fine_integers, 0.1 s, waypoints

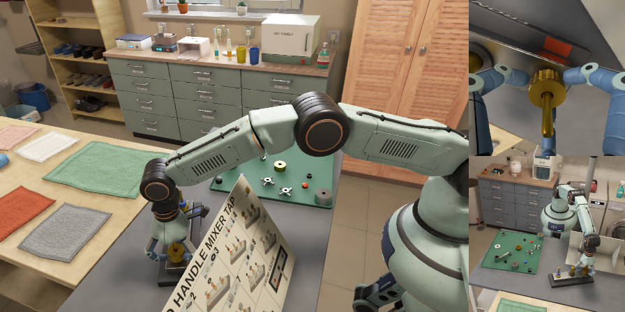R 613 282 66, 0 1 -100, -26 96 1, 48, tips 0 -32 133, 29 13 133, -26 19 133. Base. Camera 262 685 738, 32 -75 -59, -93 -36 -5
61346,28191,6614,-4186,31083,131,4816,0,-3195,13339,2898,1311,13306,-2599,1949,13333,0,0,0

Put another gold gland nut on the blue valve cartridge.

61346,28189,8329,-4264,31106,52,4873,0,-3210,13342,2851,1552,13303,-2795,1700,13326,19,42,2
